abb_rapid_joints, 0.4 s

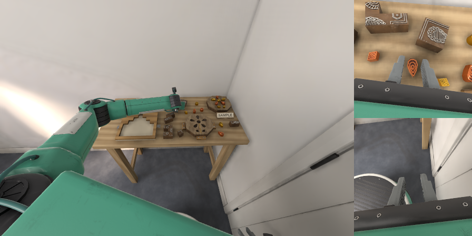R joints -48 -1 12 122 -140 45 -53, 257 -263 627, 59 26 -76, 43 -90 2, 30. L joints 68 35 -85 82 -146 62 72, 779 234 830, 64 13 -75, 19 -98 -1, 33. Torso joints 623. Base. Head 18 45. Camera 130 25 1417, 67 22 -71, 31 -95 0
T_ROB_R: MoveAbsJ [-47.9,-0.7,11.9,122.2,-139.6,44.8,-53.5], vmax, fine, tool0;
T_ROB_R: g_MoveTo 29.6;
T_ROB_L: MoveAbsJ [68.2,35.0,-85.3,82.2,-146.3,62.3,71.9], vmax, fine, tool0;
T_ROB_L: g_MoveTo 32.7;
Set_torso [623.5];
Set_base [0.0,0.0,0.0];
Set_head [17.9,45.3];

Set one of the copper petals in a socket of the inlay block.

T_ROB_R: MoveAbsJ [-47.9,-0.7,11.9,122.2,-139.6,44.7,-53.5], vmax, fine, tool0;
T_ROB_L: MoveAbsJ [68.8,34.8,-86.5,81.2,-145.9,61.3,72.4], vmax, fine, tool0;
Set_base [0.1,0.0,0.0];
Set_head [17.8,45.1];
